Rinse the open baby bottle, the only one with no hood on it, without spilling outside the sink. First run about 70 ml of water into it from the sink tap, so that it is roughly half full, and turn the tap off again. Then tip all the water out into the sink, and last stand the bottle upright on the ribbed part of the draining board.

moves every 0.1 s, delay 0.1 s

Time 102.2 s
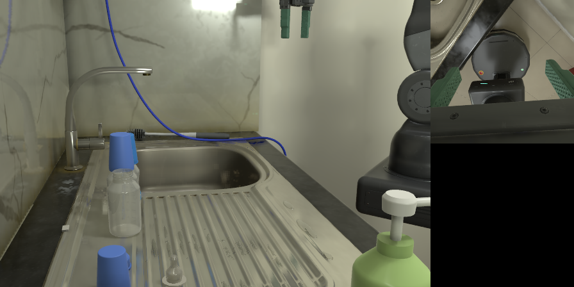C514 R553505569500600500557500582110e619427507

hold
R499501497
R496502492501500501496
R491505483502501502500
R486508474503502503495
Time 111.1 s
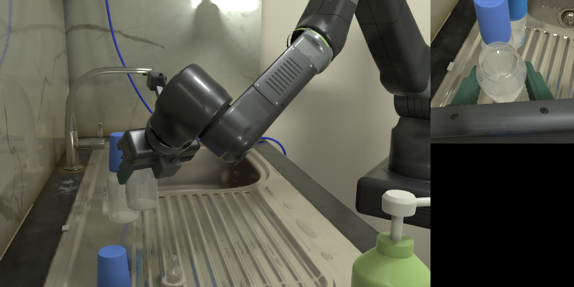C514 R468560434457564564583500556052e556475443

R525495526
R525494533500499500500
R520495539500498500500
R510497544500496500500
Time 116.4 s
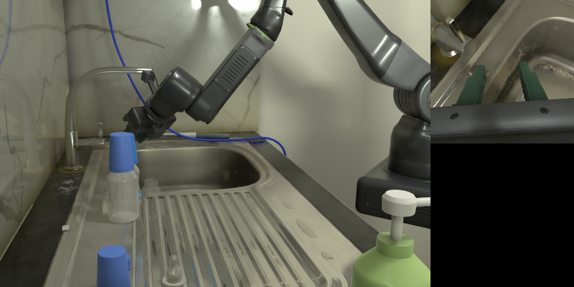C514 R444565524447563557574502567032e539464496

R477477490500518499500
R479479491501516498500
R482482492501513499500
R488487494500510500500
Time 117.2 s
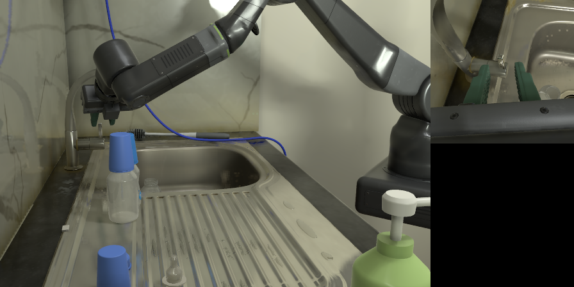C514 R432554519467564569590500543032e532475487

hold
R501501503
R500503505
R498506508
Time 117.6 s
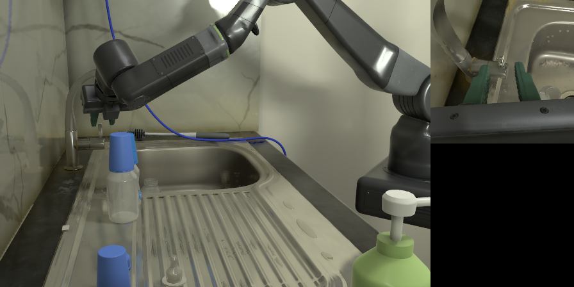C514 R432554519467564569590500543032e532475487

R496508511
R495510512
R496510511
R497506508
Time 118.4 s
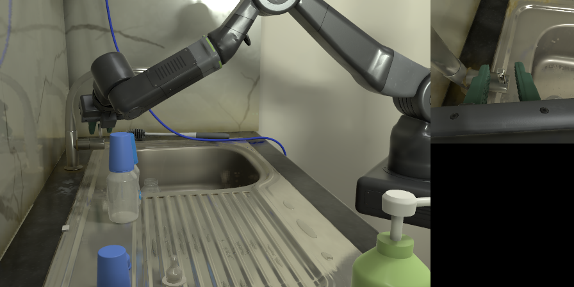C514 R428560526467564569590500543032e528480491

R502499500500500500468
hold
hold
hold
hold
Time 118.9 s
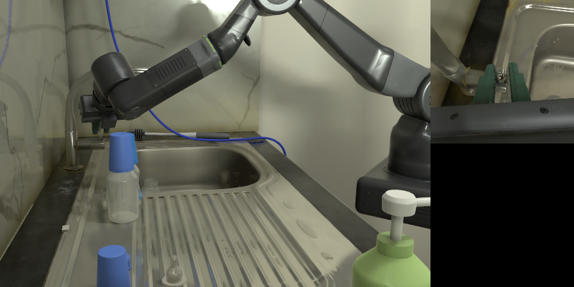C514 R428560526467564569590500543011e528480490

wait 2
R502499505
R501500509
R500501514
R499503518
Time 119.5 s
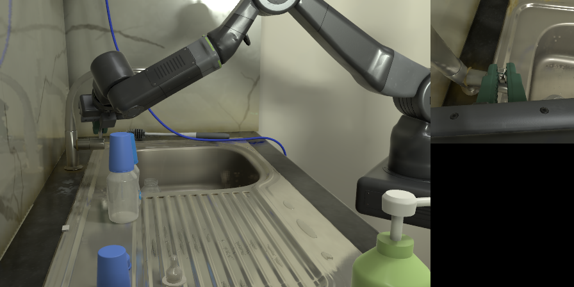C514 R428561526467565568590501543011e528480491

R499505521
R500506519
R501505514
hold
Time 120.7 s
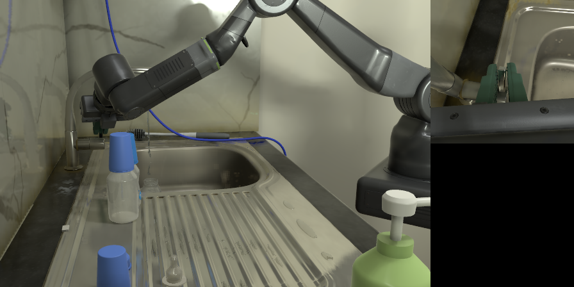C514 R427562531466565568591503542012e527481494

hold
hold
hold
hold
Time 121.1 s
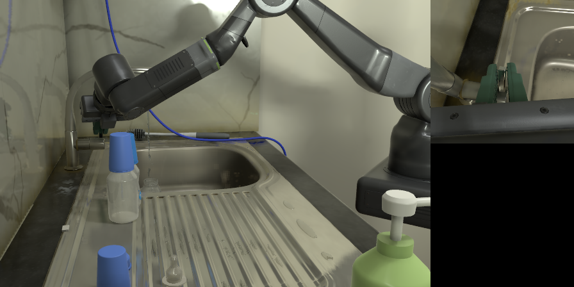C514 R427562531466565568591503542012e527481494

hold
hold
hold
hold
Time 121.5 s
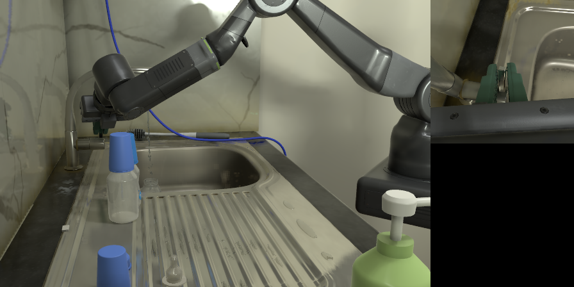C514 R427562531466565568591503542012e527481494

hold
hold
hold
hold
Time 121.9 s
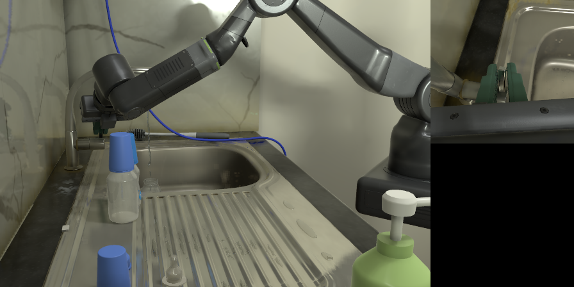C514 R427562531466565568591503542012e527481494

hold
hold
hold
hold
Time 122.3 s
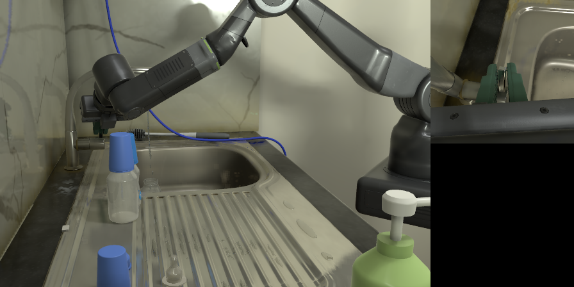C514 R427562531466565568591503542012e527481494

hold
hold
hold
hold
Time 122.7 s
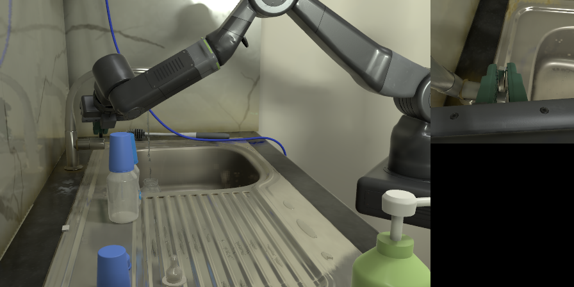C514 R427562531466565568591503542012e527481494

R503499503
R504497499
R505495495
R505494490
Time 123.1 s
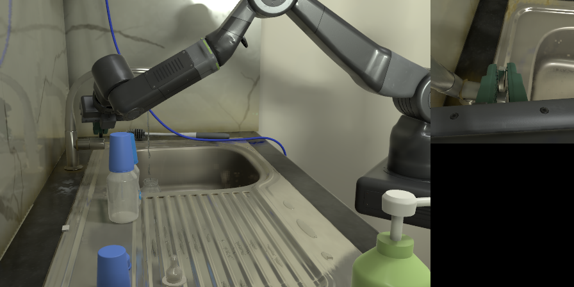C514 R427562531467564569591502542012e527481493

R506494487
R506495485
R505497487502498498500
R505499489504499498500
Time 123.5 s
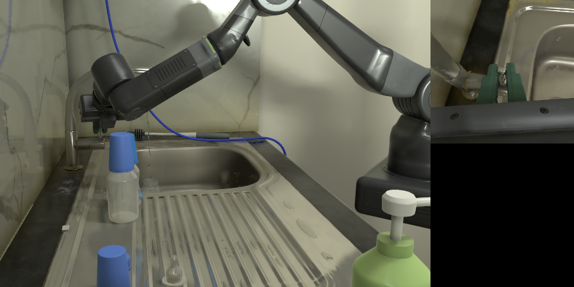C514 R428560526467562571591501542011e528481490

R504499491502499498500
R504499493500499499500
hold
hold
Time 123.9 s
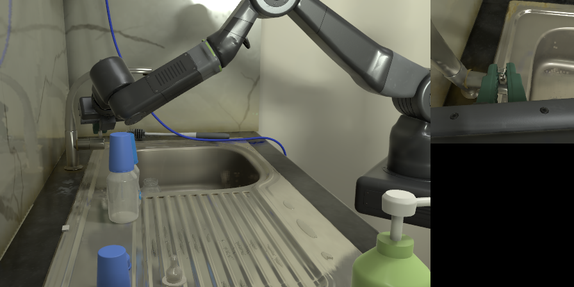C514 R428560526467560572591500542011e528481490

hold
hold
hold
hold
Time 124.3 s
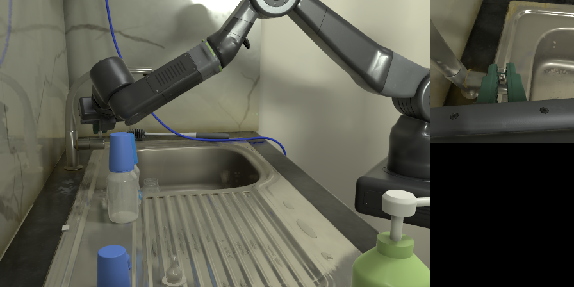C514 R428560526467560573591500542010e528481490

hold
hold
hold
hold
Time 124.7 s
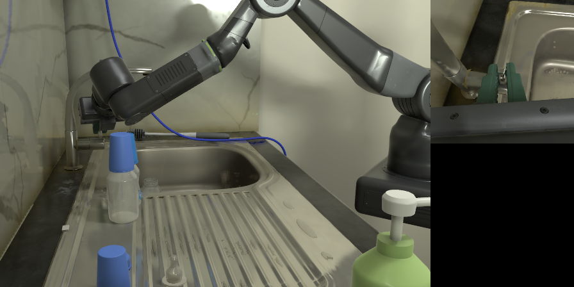C514 R428560526467560573591500542010e528481489

hold
hold
hold
hold
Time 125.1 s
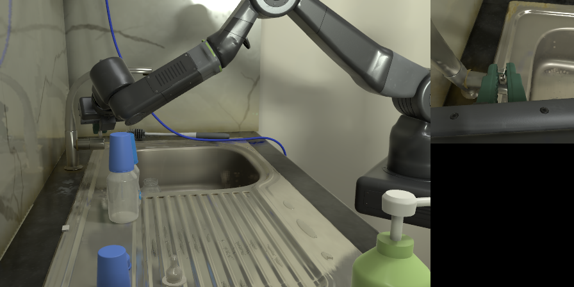C514 R428560526467560573591500542010e528481489

hold
hold
hold
hold
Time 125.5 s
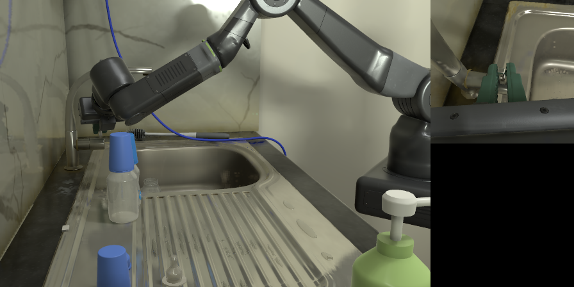C514 R428560526467560573591500542010e528481489

hold
hold
hold
hold
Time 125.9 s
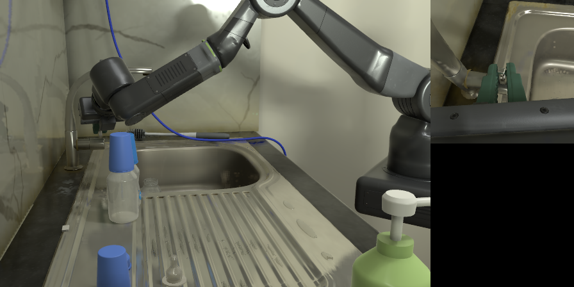C514 R428560526467560573591500542010e528481489

hold
hold
R504499493499499498522
hold
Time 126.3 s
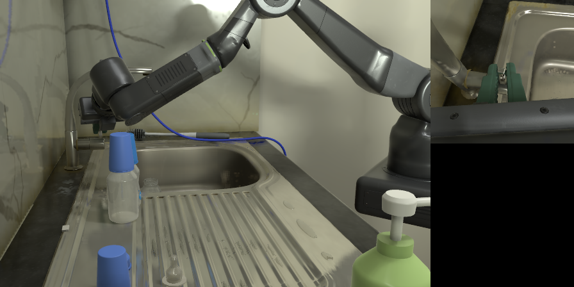C514 R428560526467560573591500542010e528481489

hold
hold
hold
hold
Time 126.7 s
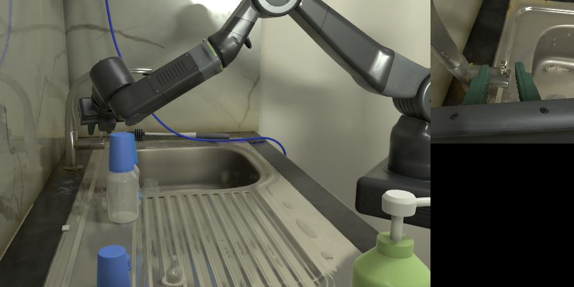C514 R429560523467561572590499543032e528481488

R501499504499500500506
R504496501499500500500
R509494497498500500515
R516495496498500500500
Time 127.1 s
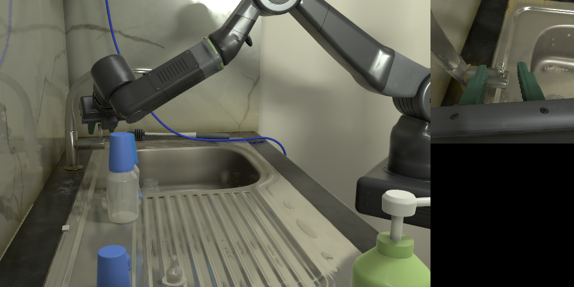C514 R430559524467562571591499542049e528480489

R524500498498500499515
R533507502498500499500
R538514507499499500504
R538519510499498500500
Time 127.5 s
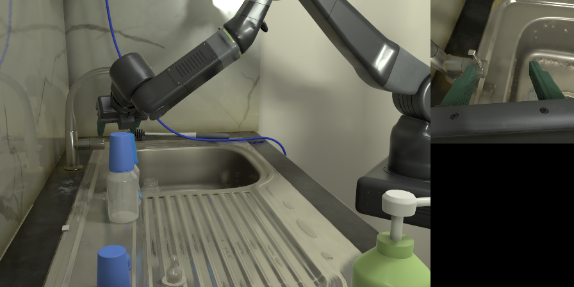C514 R441561524467564570590500543072e533472489

R534523511499496500500
R525525509500493501500
R517527506500489501504
R511528504500486501500
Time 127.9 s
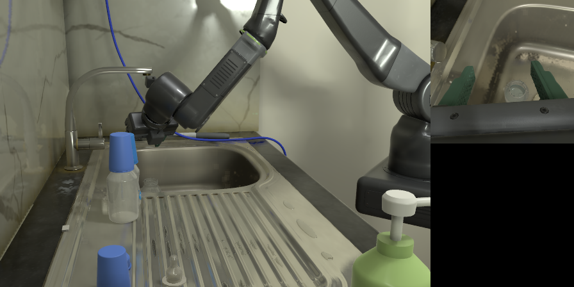C514 R453572528461564566586501551076e537467493

R507529504500484501500
R505530503500483501500
R505529503500483501500
R505526502500485502500
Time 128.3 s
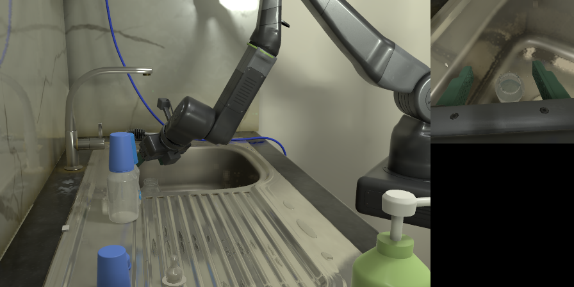C514 R456587529443562554570501572076e533471505

R505522502499488501500
R503515501499491501500
R502507501500494501500
hold
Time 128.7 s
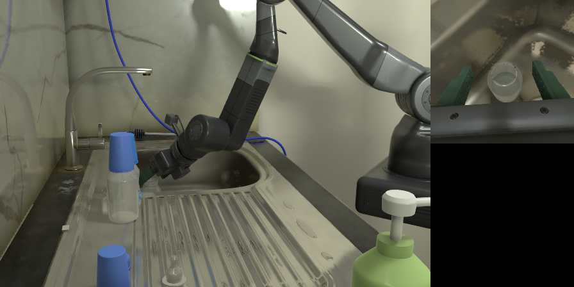C514 R458594530436562545559503580076e531474511

R501500501
hold
hold
R499503501
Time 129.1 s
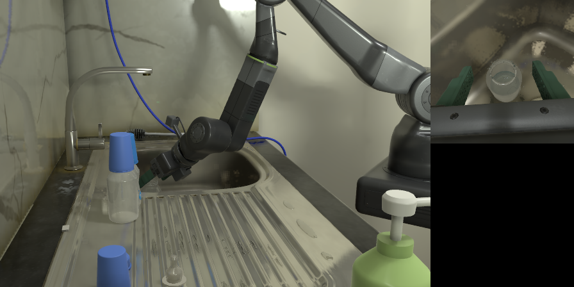C514 R458594530435562545558503581076e531474513

R498508502
R497516503
R497521504
R497522503
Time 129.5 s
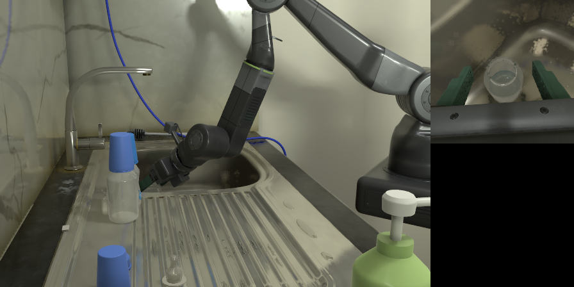C514 R456600531435562545559503581076e528478513

R498520502
R500513501
R501506501
hold
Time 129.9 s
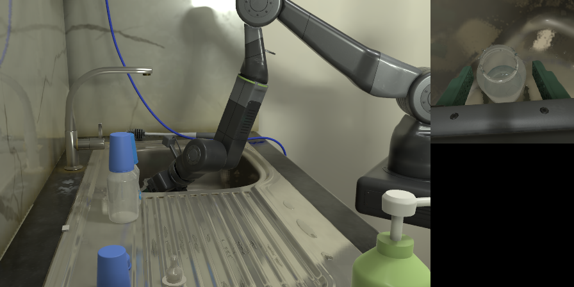C514 R455607532435562545558503581076e524485515

hold
R501499500500500500468
hold
hold
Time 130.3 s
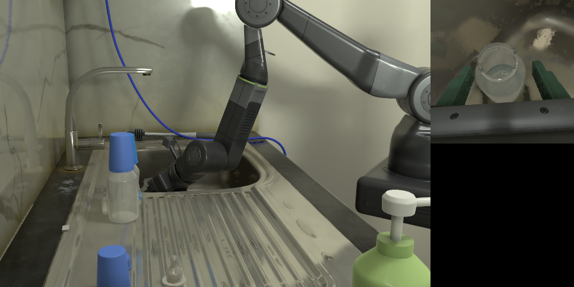C514 R455608532435562545558503581076e524486515

hold
hold
hold
hold
